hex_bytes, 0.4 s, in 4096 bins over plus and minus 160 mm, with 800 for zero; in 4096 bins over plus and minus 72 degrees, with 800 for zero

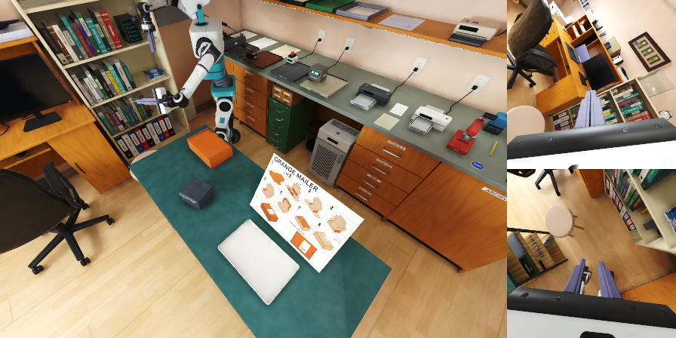R -775 641 1735, -4 98 -21, -6 21 98, 30. L -633 636 1026, -96 14 22, -5 -92 38, 0. Base. Camera 920, -1 77 64, 100 2 0

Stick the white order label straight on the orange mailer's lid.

800800800800800800C3F8017FD7FC80580D7FDFFF7DC7F39A4
